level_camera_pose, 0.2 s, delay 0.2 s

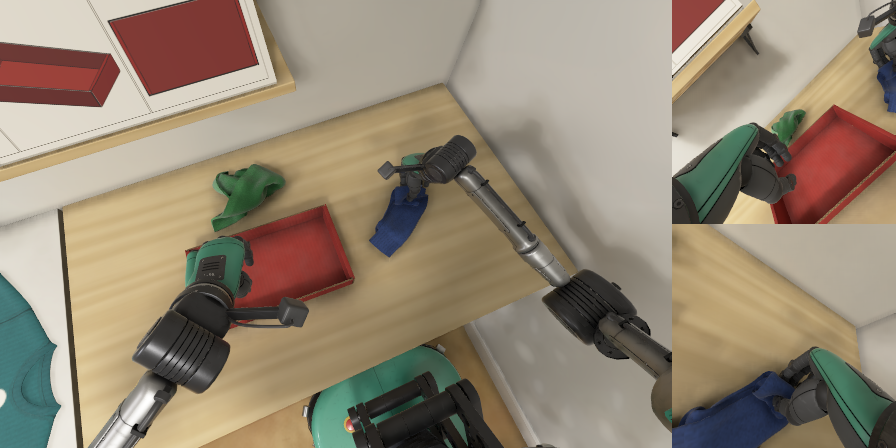R 171 651 348, 5 97 -23, -13 24 96, 10, tips 15 34 124, 21 59 126, 4 58 125, -12 54 122, -28 55 109. L -145 498 121, -1 100 7, 17 8 -98, 18, tips 15 -30 124, 21 -63 125, 4 -63 125, -13 -64 122, -28 -66 109. Base. Camera 676, 0 93 38, 100 0 0
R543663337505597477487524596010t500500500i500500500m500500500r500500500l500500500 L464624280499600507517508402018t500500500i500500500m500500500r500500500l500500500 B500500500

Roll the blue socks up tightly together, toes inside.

R543660336502600501493500600000t501513496i499490497m500496498r500498499l500499500 Lt501500500m501499500r500501500
